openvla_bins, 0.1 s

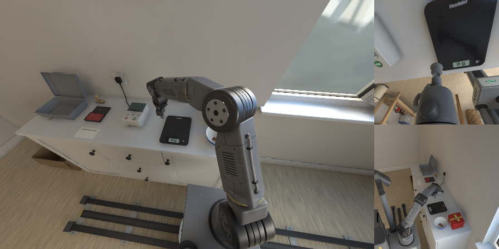R -135 -41 697, -4 60 80, 99 14 -5, 0. Base. Head 8 50. Camera 628, 0 -64 -77

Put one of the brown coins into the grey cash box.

109 124 131 129 128 128 0 128 128 128 128 128
